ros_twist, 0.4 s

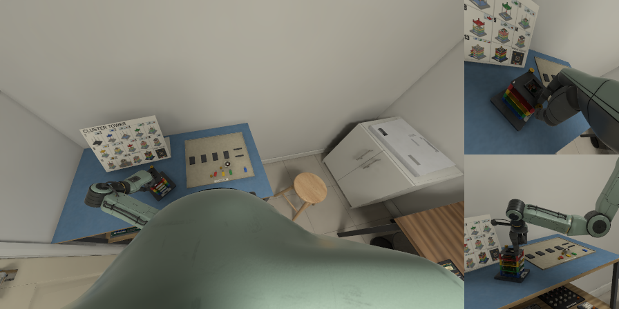R 473 361 158, 0 0 -100, 78 -63 0, 3, tips 18 40 148, 21 71 150, 8 53 76, -13 51 68. Base. Camera 98 -14 941, 52 -11 -85, -20 -98 0

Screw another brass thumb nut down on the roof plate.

twist: {linear: {x: 0.000, y: 0.000, z: 0.000}, angular: {x: 0.00, y: 0.00, z: 0.00}}
gripper: {position: 0.005}
thumb: {thumb_x: -0.008, thumb_y: -0.033, thumb_z: 0.010}
index: {index_x: -0.005, index_y: 0.032, index_z: 0.009}
middle: {middle_x: 0.000, middle_y: 0.000, middle_z: 0.000}
ring: {ring_x: 0.000, ring_y: 0.000, ring_z: 0.003}
cmd_vel: {linear: {x: 0.000, y: 0.000}, angular: {z: 0.000}}
